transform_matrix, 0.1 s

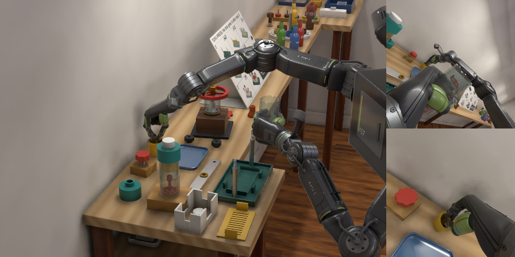R 662 -358 67, 6 -3 -100, 87 -50 6, 1, tips 15 37 123, 24 52 125, 6 55 125, -10 40 63, -21 39 56. L 357 -138 219, -35 -94 5, -94 34 -5, 10, tips 14 -25 122, 17 -55 122, 5 -45 120, -13 -49 120, -29 -61 108. Base. Camera 877 1505 978, -16 -89 -43, -98 18 -1
right matrix: 0.498 0.865 0.058 0.662 0.867 -0.497 -0.030 -0.358 0.003 0.065 -0.998 0.067; gripper: 0.001; thumb: 0.015 0.037 0.123; index: 0.024 0.052 0.125; middle: 0.006 0.055 0.125; ring: -0.010 0.040 0.063; little: -0.021 0.039 0.056
left matrix: -0.032 -0.938 -0.345 0.357 0.063 0.343 -0.937 -0.138 0.997 -0.052 0.048 0.219; gripper: 0.010; thumb: 0.014 -0.025 0.122; index: 0.017 -0.055 0.122; middle: 0.005 -0.045 0.120; ring: -0.013 -0.049 0.120; little: -0.029 -0.061 0.108
base: 0.000 0.000 0.000

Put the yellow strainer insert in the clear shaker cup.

right matrix: 0.498 0.865 0.058 0.661 0.867 -0.497 -0.029 -0.357 0.004 0.065 -0.998 0.087; gripper: 0.000; thumb: 0.016 0.051 0.119; index: 0.022 0.045 0.123; middle: 0.006 0.047 0.122; ring: -0.010 0.040 0.060; little: -0.020 0.039 0.055
left matrix: -0.033 -0.938 -0.345 0.357 0.062 0.343 -0.937 -0.138 0.998 -0.052 0.047 0.219; gripper: 0.000; thumb: 0.014 -0.059 0.111; index: 0.019 -0.037 0.116; middle: 0.004 -0.044 0.119; ring: -0.012 -0.047 0.119; little: -0.029 -0.059 0.108
